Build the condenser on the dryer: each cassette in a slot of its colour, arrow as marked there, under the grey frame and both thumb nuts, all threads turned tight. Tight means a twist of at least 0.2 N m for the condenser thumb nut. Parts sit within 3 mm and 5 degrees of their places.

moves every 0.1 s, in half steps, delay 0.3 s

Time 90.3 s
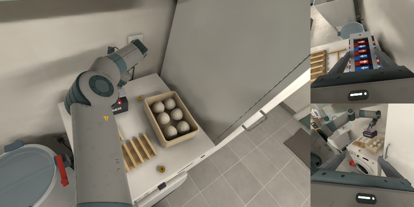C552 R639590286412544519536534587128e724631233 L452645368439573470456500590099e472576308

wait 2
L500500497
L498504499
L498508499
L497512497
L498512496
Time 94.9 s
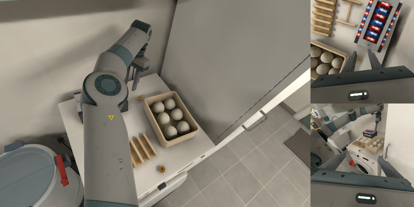C552 R639590286412544519536534587128e724631233 L489644382489598483416499554044e477576309

L528586513515486491500
L515582504
L504562501
L501540498
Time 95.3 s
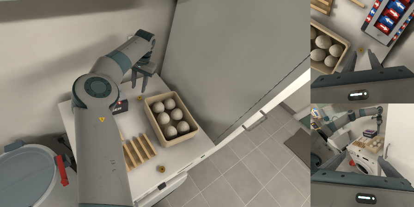C552 R639590286412544519536535587128e724631233 L499653387498600497408499539044e472579308

L500520497
Le509502505
hold
hold
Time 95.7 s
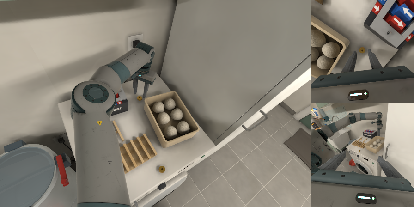C552 R639590287412544519536534587128e724631233 L501664388500600500407500536044e471585308

hold
hold
L498502499
L498508499
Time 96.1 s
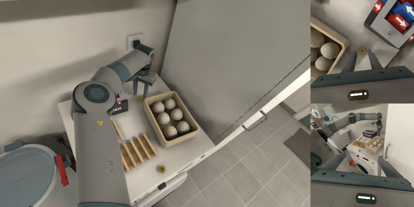C552 R639590286412544519536534587128e724631233 L501666388500600500407500536044e471585308

L498520499
L497528497499500502500
L497526497
L498520499
L500510497
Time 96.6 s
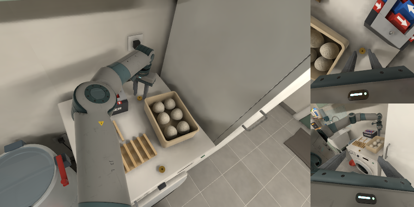C552 R639590286412544519536534587128e724631233 L501667388500600500407500536044e471585308

hold
hold
L498500496501500498468
hold
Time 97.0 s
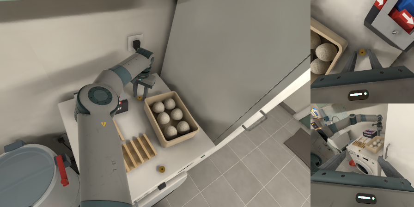C552 R639590287412544519536535587128e724631233 L501671388500600500407500536044e472588309

L497498497
hold
hold
hold
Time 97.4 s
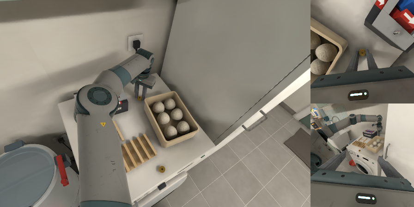C552 R639590286412544519536534587128e724631233 L501671388500600500407500536025e472588309

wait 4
L500496497
hold
hold
L498488496
L495476496500498500500
L485446493500494500500
L470416489500488500500
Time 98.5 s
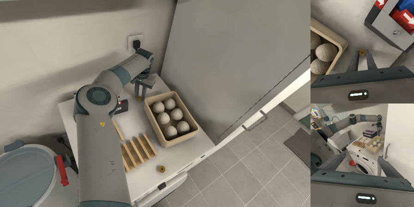C552 R639590286412544519536534587128e724631233 L501671388500600500407500536025e471588309

L447394483500480500500e464440478
L426388474500472500500
L408392467500466500500
L401404463500464500500
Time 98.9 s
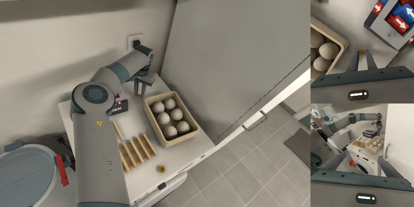C552 R639590287412544519536535587128e724631233 L500664387500600500406500534025e469584308

L408428467498466499500
L423456474497472500500
L451484481497482500500
L473502489e493500497
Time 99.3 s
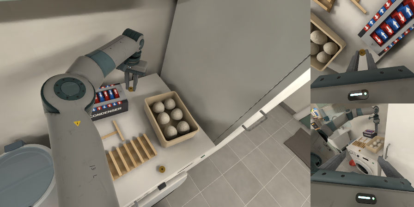C552 R639590286412544519536534587128e724631233 L487647383500600501402500517025e459574302

L489508494e500502500
L495508496502498501500e502502501
Le503502503
L497502497
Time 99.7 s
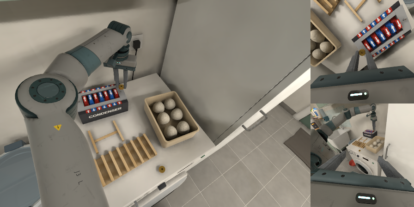C552 R639590286412544519536535587128e724631233 L477643380500600499400500505025e453572298

hold
hold
hold
hold
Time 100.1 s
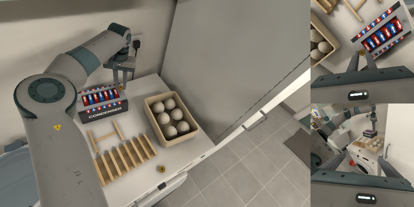C552 R639590286412544519536534587128e724631233 L477644380499600500400499504025e453572298

L498498499
L499500502
L499504502500500497500
L499508502
L497512500
L498514499
L498516499
